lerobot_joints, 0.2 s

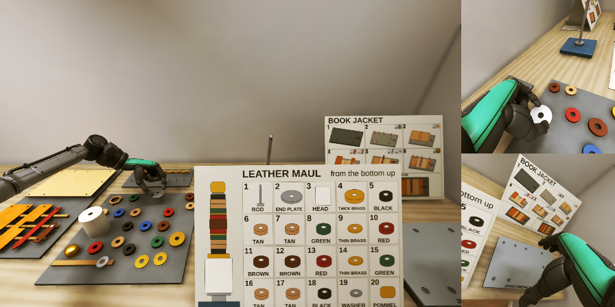R joints 89 110 -54 128 -92 79 -144, 379 -425 251, 0 0 -100, 97 -26 0, 96, tips 15 -12 123, 21 106 124, 4 106 125, -13 107 122, -28 104 102. L joints 86 50 -82 53 128 -69 -34, 607 292 63, -29 -37 -88, -80 60 1, 17, tips 15 -24 124, 15 -69 125, 7 -44 65, -10 -42 58, -22 -41 53. Torso joints 228. Base. Camera 158 7 464, 87 6 -49, 7 -100 -1
{"right_j1.pos": 88.6, "right_j2.pos": 109.8, "right_j3.pos": -54.5, "right_j4.pos": 127.9, "right_j5.pos": -92.2, "right_j6.pos": 78.5, "right_j7.pos": -143.9, "right_grip.pos": 100, "right_thumb_x.pos": 15.0, "right_thumb_y.pos": -12.0, "right_thumb_z.pos": 123.1, "right_index_x.pos": 21.1, "right_index_y.pos": 105.6, "right_index_z.pos": 124.2, "right_middle_x.pos": 3.9, "right_middle_y.pos": 106.3, "right_middle_z.pos": 125.3, "right_ring_x.pos": -12.5, "right_ring_y.pos": 106.7, "right_ring_z.pos": 121.6, "right_little_x.pos": -28.1, "right_little_y.pos": 104.4, "right_little_z.pos": 102.2, "left_j1.pos": 86.3, "left_j2.pos": 49.7, "left_j3.pos": -82.2, "left_j4.pos": 53.0, "left_j5.pos": 127.8, "left_j6.pos": -69.0, "left_j7.pos": -34.5, "left_grip.pos": 18, "left_thumb_x.pos": 15.1, "left_thumb_y.pos": -24.1, "left_thumb_z.pos": 123.8, "left_index_x.pos": 15.2, "left_index_y.pos": -68.5, "left_index_z.pos": 124.8, "left_middle_x.pos": 6.7, "left_middle_y.pos": -43.6, "left_middle_z.pos": 65.3, "left_ring_x.pos": -10.0, "left_ring_y.pos": -42.0, "left_ring_z.pos": 57.9, "left_little_x.pos": -22.0, "left_little_y.pos": -41.4, "left_little_z.pos": 52.9, "t1.pos": 227.7, "forward.pos": 0.0, "left.pos": 0.0, "turn_left.pos": 0.0}

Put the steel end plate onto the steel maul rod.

{"right_j1.pos": 88.5, "right_j2.pos": 109.9, "right_j3.pos": -54.6, "right_j4.pos": 128.0, "right_j5.pos": -92.3, "right_j6.pos": 78.4, "right_j7.pos": -143.9, "right_grip.pos": 100, "right_thumb_x.pos": 14.9, "right_thumb_y.pos": -12.0, "right_thumb_z.pos": 123.1, "right_index_x.pos": 21.1, "right_index_y.pos": 105.6, "right_index_z.pos": 124.3, "right_middle_x.pos": 3.9, "right_middle_y.pos": 106.3, "right_middle_z.pos": 125.3, "right_ring_x.pos": -12.6, "right_ring_y.pos": 106.7, "right_ring_z.pos": 121.6, "right_little_x.pos": -28.2, "right_little_y.pos": 104.3, "right_little_z.pos": 102.2, "left_j1.pos": 90.8, "left_j2.pos": 51.8, "left_j3.pos": -81.7, "left_j4.pos": 56.8, "left_j5.pos": 126.1, "left_j6.pos": -70.9, "left_j7.pos": -28.4, "left_grip.pos": 2, "left_thumb_x.pos": 16.1, "left_thumb_y.pos": -36.1, "left_thumb_z.pos": 121.3, "left_index_x.pos": 17.2, "left_index_y.pos": -57.5, "left_index_z.pos": 122.3, "left_middle_x.pos": 6.7, "left_middle_y.pos": -44.6, "left_middle_z.pos": 63.2, "left_ring_x.pos": -10.0, "left_ring_y.pos": -42.7, "left_ring_z.pos": 56.3, "left_little_x.pos": -21.9, "left_little_y.pos": -41.7, "left_little_z.pos": 51.3, "t1.pos": 228.2, "forward.pos": 0.1, "left.pos": -0.1, "turn_left.pos": 0.0}
